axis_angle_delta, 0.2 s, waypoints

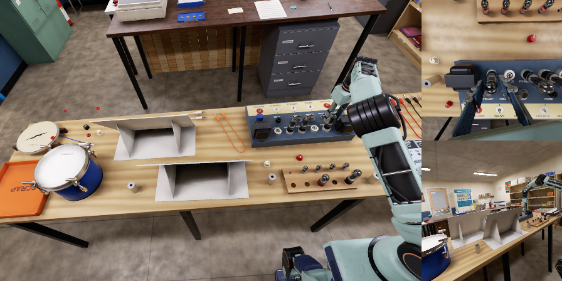R 623 -49 141, 1 -1 -100, -25 97 -1, 42. Base. Camera -17 503 945, 57 2 -82, -5 -100 -6

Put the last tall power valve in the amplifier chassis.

position: -1.2 0.0 4.4; rotation: -0.43 0.32 0.84 0.6
base: 0.0 0.0 0.0
